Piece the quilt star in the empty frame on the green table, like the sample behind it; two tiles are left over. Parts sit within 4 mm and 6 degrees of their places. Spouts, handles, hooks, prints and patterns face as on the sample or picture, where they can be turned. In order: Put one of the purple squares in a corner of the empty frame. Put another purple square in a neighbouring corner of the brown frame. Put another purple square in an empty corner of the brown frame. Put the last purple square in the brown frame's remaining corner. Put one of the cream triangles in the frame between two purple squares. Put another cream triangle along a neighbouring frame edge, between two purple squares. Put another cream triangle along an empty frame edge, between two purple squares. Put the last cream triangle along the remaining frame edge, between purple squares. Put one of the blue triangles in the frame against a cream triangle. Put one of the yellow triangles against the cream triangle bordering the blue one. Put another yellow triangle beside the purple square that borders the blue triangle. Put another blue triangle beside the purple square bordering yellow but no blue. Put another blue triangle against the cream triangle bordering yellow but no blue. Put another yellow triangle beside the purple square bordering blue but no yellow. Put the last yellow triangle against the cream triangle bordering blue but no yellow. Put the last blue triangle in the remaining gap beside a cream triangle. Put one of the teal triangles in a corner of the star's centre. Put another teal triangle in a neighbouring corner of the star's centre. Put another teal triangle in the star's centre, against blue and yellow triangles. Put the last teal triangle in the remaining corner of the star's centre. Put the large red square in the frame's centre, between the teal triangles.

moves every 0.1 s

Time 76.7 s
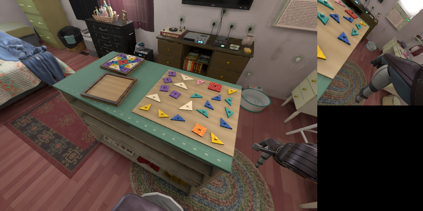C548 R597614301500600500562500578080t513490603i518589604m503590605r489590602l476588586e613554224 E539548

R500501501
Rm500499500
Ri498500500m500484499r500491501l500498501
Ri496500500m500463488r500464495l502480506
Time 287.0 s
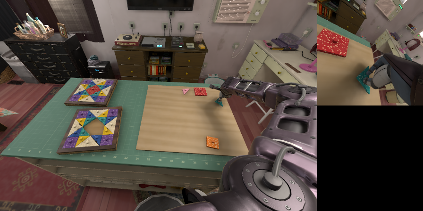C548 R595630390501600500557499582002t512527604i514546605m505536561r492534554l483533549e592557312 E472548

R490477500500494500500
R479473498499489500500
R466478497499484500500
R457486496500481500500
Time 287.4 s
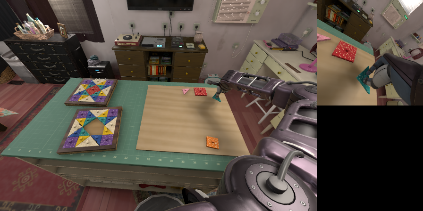C548 R584620389501600500542500591002t512527604i514546605m505536561r492534554l483533549e596554308 E472548

R453493496500480501500
R452497495500481501500
R452500494499481500500
R452502494499480500500
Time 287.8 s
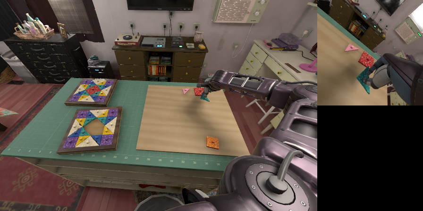C548 R564618386501600500515500599002t512527604i514546605m505536561r492534554l483533549e595554309 E472548

R451502493500480501500
R451502492500480501500
R453502492499480500500
R452502492499480500500
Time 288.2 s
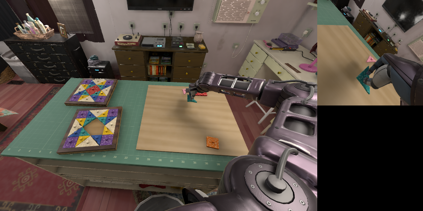C548 R544618382501600500486500599002t512527604i514546605m505536561r492534554l483533549e592555312 E472548

R452501491500480501500
R452501490500481501500e489499512
R452501489500480500500
R453501489500480500500
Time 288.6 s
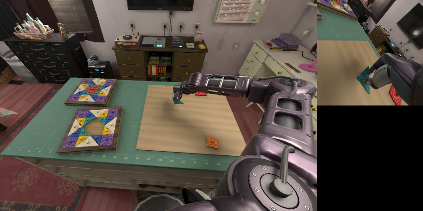C548 R523617377501600501458500591002t512527604i514546605m505536561r492534554l483533549e587556318 E472548

R454502488499480500500
R453502488499480501500
R453501487500481501500
R454501486500481500500
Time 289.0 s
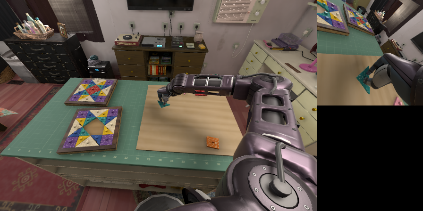C548 R504618371500600501435500576002t512527604i514546605m505536561r492534554l483533549e579557324 E472548

R454501485500480500500
R454502485499480500500
R454502484499480501500e473500514
R455501483500481501500e470498514
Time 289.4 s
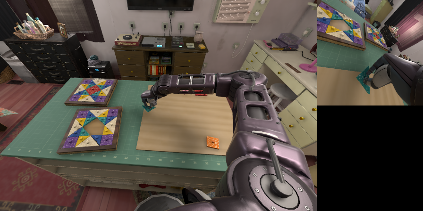C548 R485618363500600500416500554002t512527604i514546605m505536561r492534554l483533549e568559330 E472548

R455500483500480500500
R455501482500480500500
R455501482500480501500
R456501482500481501500
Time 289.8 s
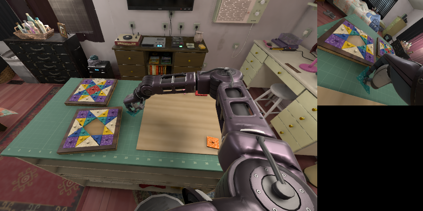C548 R466618355500600501404500527002t512527604i514546605m505536561r492534554l483533549e553559335 E472548

R456501481500481500500
R456501481500480500500
R456502481499480500500
R456503481499481500500e456503500
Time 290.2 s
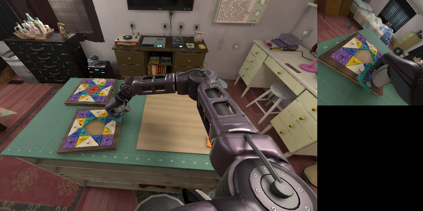C548 R447618347500600500400500499002t512527604i514546605m505536561r492534554l483533549e537562337 E472548

R457504480500481500500
R458505481501481501500
R463510483500483501500
R468512486500487500500
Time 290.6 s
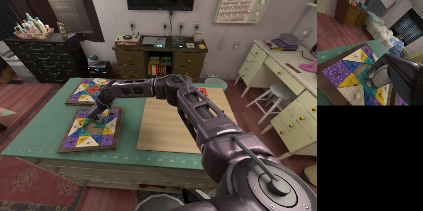C548 R432620339500600500403500476002t512527604i514546605m505536561r492534554l483533549e518565335 E472548

R480512491500492500500
R491510496
R498507501
R500505502
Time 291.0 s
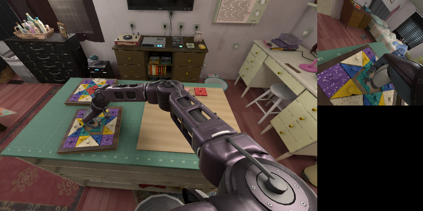C548 R426624336500600500405500469002t512527604i514546605m505536561r492534554l483533549e512568332 E472548

hold
hold
hold
R500504501500499500500
R499507501500498500500
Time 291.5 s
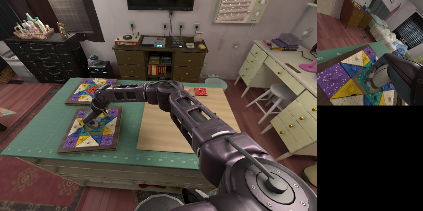C548 R426625336500600500405500469002t512527604i514546605m505536561r492534554l483533549e511569332 E472548

R498509501500498500500
R498508501500498500500
R500508501
R502509500
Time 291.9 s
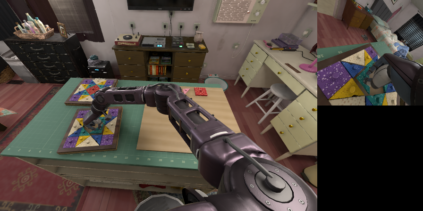C548 R426628336500600500406500467002t512527604i514546605m505536561r492534554l483533549e510571331 E472548

R505508498
R507505496
R505504498
R501505501
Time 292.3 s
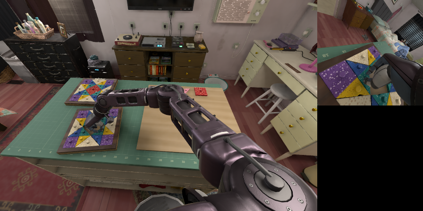C548 R428630334500600501406500467002t512527604i514546605m505536561r492534554l483533549e512572331 E472548

hold
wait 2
Rt500501500i500499500
Rt499500500i500499500
R500502501t500498500i500502500
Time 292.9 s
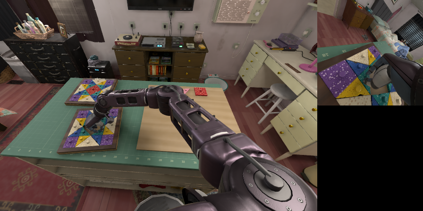C548 R427630335500600500406500467002t512526604i514546605m505536561r492534554l483533549e512573331 E472548

Rt500496500i499505500
R500501502t500490500i499514500
R500499502t501490500i499515499m500500501r500500501l500500501
R501492503500501500500t500497500i499515499e502490503
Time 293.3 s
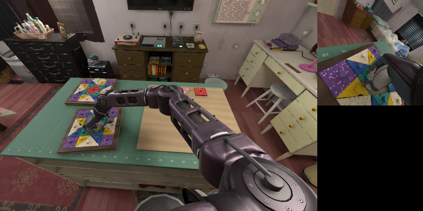C548 R428630335500600500406500467013t512520604i513554605m505536561r492534554l483533549e512572331 E472548

R504484505500502500500i500505500e506484506
R514481515500508500500i500499501
R525482524499514500500t500501500i500496501
R532486531499518500500
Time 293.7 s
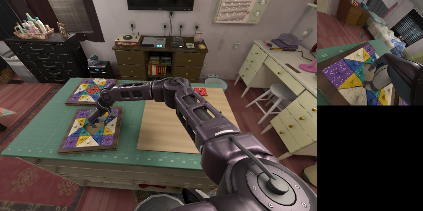C548 R433623340500600500403500477018t512519604i513561605m505536562r492534555l482533550e519566335 E472548

R535491534500519500500
R535496535500519500500
R536498535500519500500e532489504
R536500535500519500500
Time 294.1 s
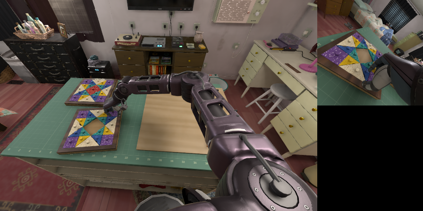C548 R447620353500600500400500504017t512519604i513560605m505536562r492534555l482533550e533563337 E472548

R537501535500520500500
R537502534499520500500
R538501534500520500500
R537501533500519500500
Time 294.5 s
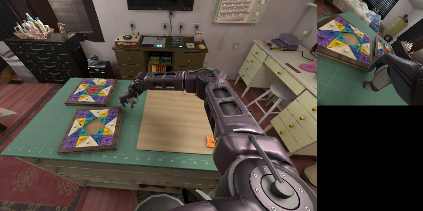C548 R463620367500600500406500533017t512519604i513560605m505536562r492534555l482533550e545561337 E472548

R538501533500519500500e523494497
R539502532500519500500e522495496
R539501531500519500500e520495496
R540501531500520500500
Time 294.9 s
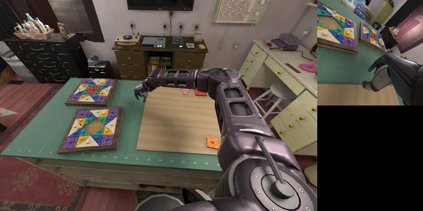C548 R478620380499600500418499557017t512519604i513560605m505536562r492534555l482533550e554560335 E472548

R541502530500520500500
R541502529500519500500
R542502528500519499500
R543502527500519499500
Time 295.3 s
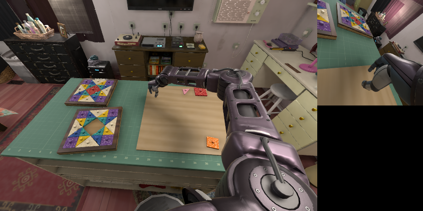C548 R496620391500600500438500578017t512519604i513560605m505536562r492534555l482533550e560559333 E472548

R543501525500519500500
R544501524500520500500e514495495
R545501523500520500500e512495496
R545501521500519500500e512497495
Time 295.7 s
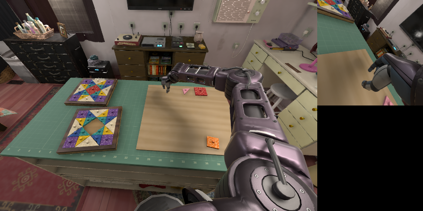C548 R511619400500600500459500591017t512519604i513560605m505536562r492534555l482533550e565558331 E472548

R546501519500519500500
R547502517500520499500
R548502516500520499500
R548502515500519500500
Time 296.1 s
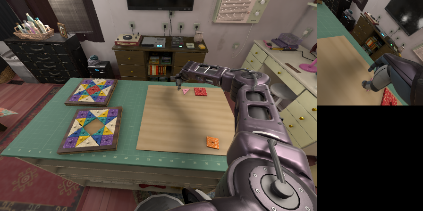C548 R530620407500600500486500599017t512519604i513560605m505536562r492534555l482533550e569558330 E472548

R548502513500519500500
R548502511500519500500
R548503510500520500500
R548506510500520500500e502498498
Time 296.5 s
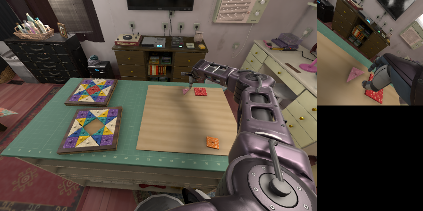C548 R551620411499600500514500599017t512519604i513560605m505536562r492534555l482533550e572559328 E472548

R547510509500519499500
R539514508500515499500
R529519505500512499500
R518516504
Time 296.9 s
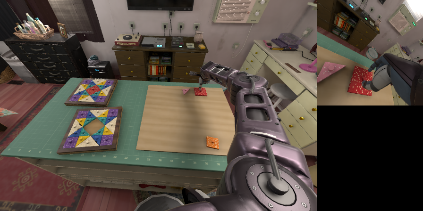C548 R569625414500600500540500592017t512519604i513560605m505536562r492534555l482533550e569562329 E472548

R507512503500502500500
R503508503
R501505503
hold
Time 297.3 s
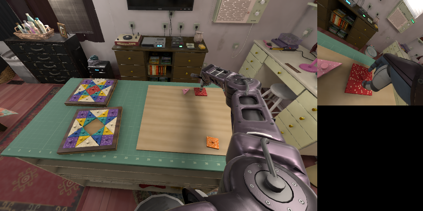C548 R571628414500600500541500591017t512519604i513560605m505536562r492534555l482533550e567564330 E472548

hold
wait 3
R501503502
hold
hold
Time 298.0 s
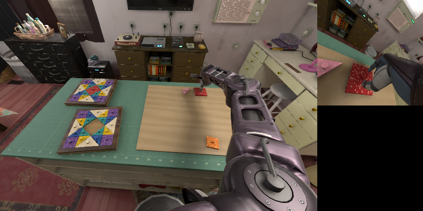C548 R571628414500600500541500591017t512519604i513560605m505536562r492534555l482533550e567564330 E472548

R501502503
hold
hold
R501508502t500504500i500494500
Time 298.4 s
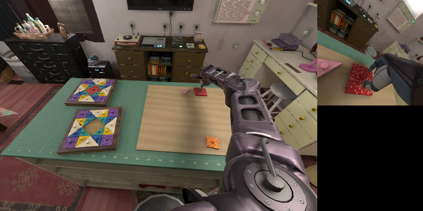C548 R571628415500600500541500591017t512519604i513560605m505536562r492534555l482533550e566564330 E472548

R501513502
R500513502t500504500i500494500
R500509503t500504500i500494500
Rt500504500i500494500
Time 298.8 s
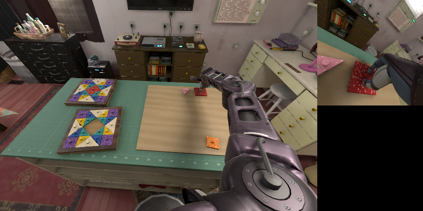C548 R571632414500600500541500591009t512523604i513553606m505536562r492534555l482533550e564567330 E472548

Ri501494500
Rt500504500i501493500
Rt500504500i501493499
Rt500501500i500496499
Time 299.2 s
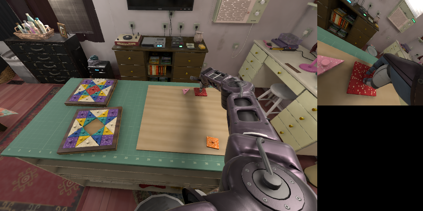C548 R571632415500600500541500591003t512526605i513548607m505536562r492534555l482533550e564567330 E472548

Rt501504499i501494498m500500499r500500499l500500499
R501501502t501505498i501495498m500500497r499500498l500500498
R501498502t501508498i501494498
R501492502t500507498m500500497r500500498l500500498
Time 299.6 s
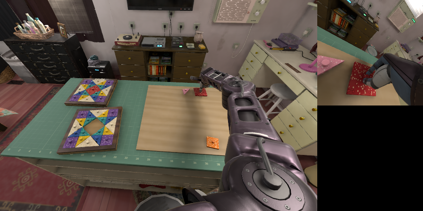C548 R571632414500600500541500591003t513526604i514546606m505537560r491534553l482533548e565566330 E472548

R499485502
R489477500500498500500
R477472496500495500500
R462477492499493500500t501506499i501493498m500500499r500500499l500501499
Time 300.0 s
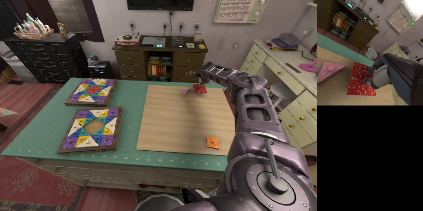C548 R567622413500600501538499592002t512526604i513547606m505537558r492534552l482533547e571560328 E472548

R452487489499492500500
R445495488500491500500e502491500
R444499487500491500500e498492501
R445501485499491500500
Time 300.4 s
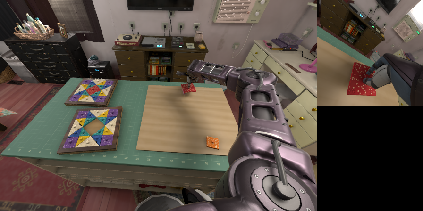C548 R545618408501600501527499596003t512526605i513547606m505537557r492534551l482534546e571557329 E472548

R445501484499491501500
R446502484499491501500
R446502484500490500500
R446502483500490500500e484499507
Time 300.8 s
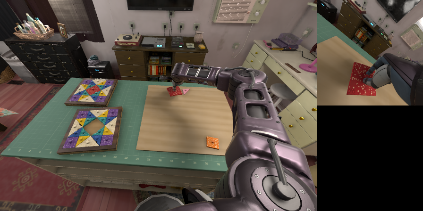C548 R522618400501600501514499599003t512526605i513547606m505537557r492534551l482534546e566557331 E472548

R446501481499491501500e481499508
R447501480499491500500e479500508
R448502479500491500500e477499508
R448502479500491500500
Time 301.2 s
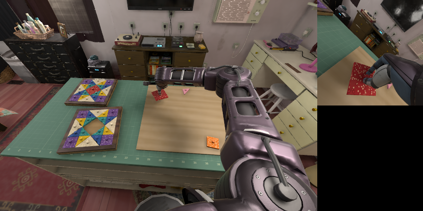C548 R500618391501600501500499600003t512526605i513547606m505537557r492534551l482534546e557557335 E472548

R448501478499491501500
R448501476499491501500
R449501476500491500500
R450501475500491500500e467500504
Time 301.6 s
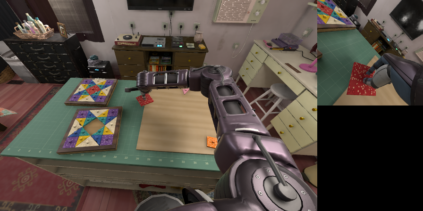C548 R478618381500600500488500599003t512526605i513547606m505537557r492534551l482534546e544558337 E472548

R450501474500491500500e467500502
R450501473500491500500e464499501
R451502473499491501500
R451501473499491501500
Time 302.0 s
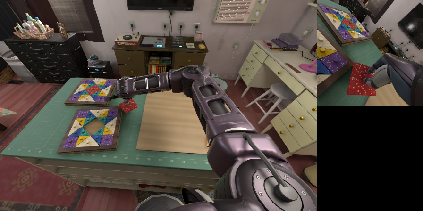C548 R457618369500600500475500597003t512526605i513547606m505537557r492534551l482534546e530558338 E472548

R451501472500491500500
R451501471500490500500
R452502471500491500500e459500490
R453504471500491501500e458502487
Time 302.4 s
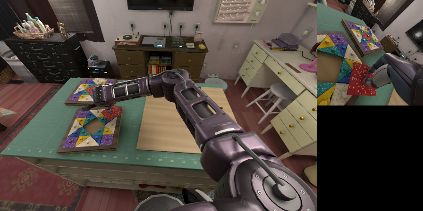C548 R440618358500600500463500593003t512526605i513547606m505537557r492534551l482534546e513560334 E472548

R454506471500491501500e458505484
R460510475500492501500e465507484
R468513481500494500500
R481512489
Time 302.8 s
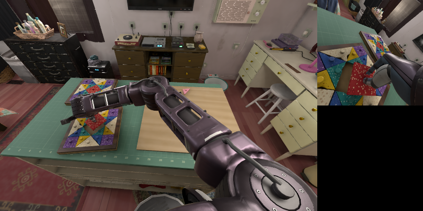C548 R420622346500600500452500588003t512526605i513547606m505537557r492534551l482534546e499563328 E472548

R491509495
R498507499
R500505501
hold
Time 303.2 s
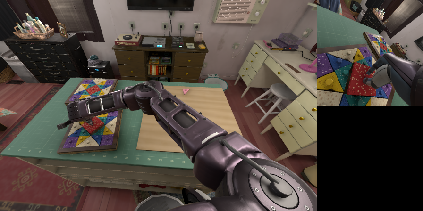C548 R418624344500600500451500587003t512526605i513547606m505537557r492534551l482534546e496565326 E472548

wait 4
R501500501
hold
hold
hold
R500503502500501500500
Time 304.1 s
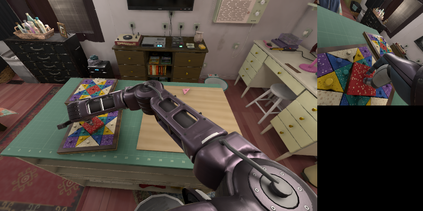C548 R418624344500600500452500588003t512526605i513547606m505537557r492534551l482534546e496565326 E472548

R499506503500503500500
R499507503500504500500
R499507503500504500500
R500508502
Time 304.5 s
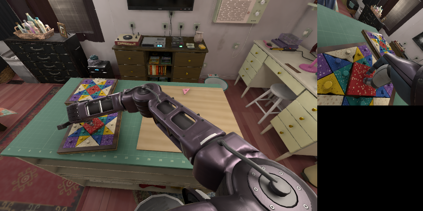C548 R417626344500600500456500590003t512526605i513547606m505537557r492534551l482534546e495566325 E472548

R501509501
R501507501
R500505501
R500505501
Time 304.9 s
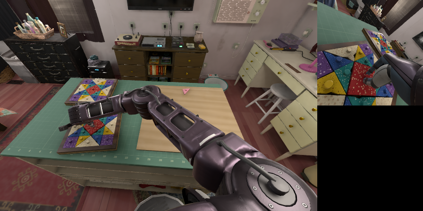C548 R417629344500600500456500590003t512526605i513547606m505537557r492534551l482534546e494568324 E472548

R500505502
R501504502
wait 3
R500501501t501503499i500497499
R500500501t500499500i500499500
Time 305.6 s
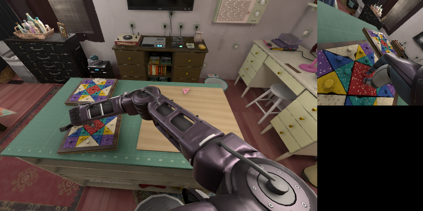C548 R417630345500600501456500590003t512526605i513547606m505537557r492534551l482534546e494569324 E472548

Rt500498500i500502500
Rt500496500i500504500
R500500502t500490500i499514499m500500501r500500501l500500501
R500498502t500480500i499524499m500500502r500500502l500499502
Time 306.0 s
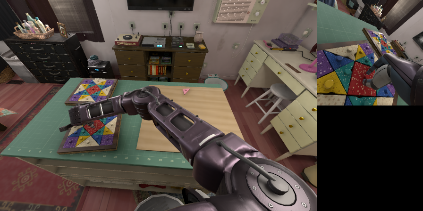C548 R417630344500600501456500590007t512523605i513550606m505537557r492534551l482534546e494568324 E472548

R501491501t500472500i499531499m500501503
R502482501t500480499m500500502r500500502l501499502
R506470501500498500500m500500503e507480509
R513462500500496500500r500500502l500500502e515474514
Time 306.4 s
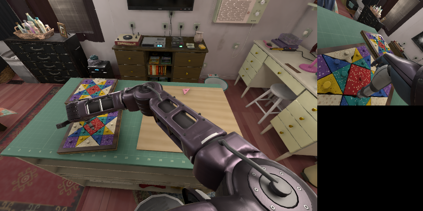C548 R418624344500600501456499590050t512496605i512582605m505537560r492534554l482533549e496564326 E472548

R527461499500495500500e529466520
R540468498499495500500l500500501e537458521
R550478498499495499500
R555488497499495499500e550476515
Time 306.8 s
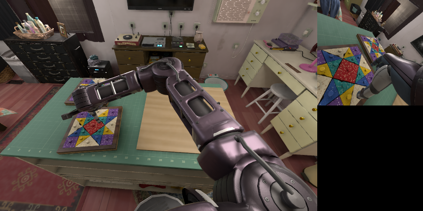C548 R430609343500600501450499587052t512495604i512583605m505537562r492534555l482533550e511549334 E472548

R558497496499495499500e552485511
R556501496499495499500e553491508
R551503497499496499500e549496504
R543502498499496500500e541497500
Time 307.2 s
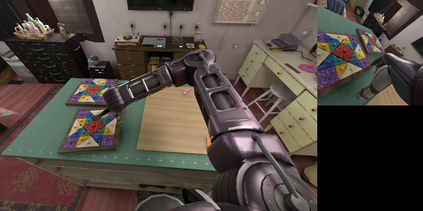C548 R455608341500600501443499582052t512495604i512583605m505537562r492534555l482533550e533547338 E472548

R529503499
R518501500
R509502501
R504503501
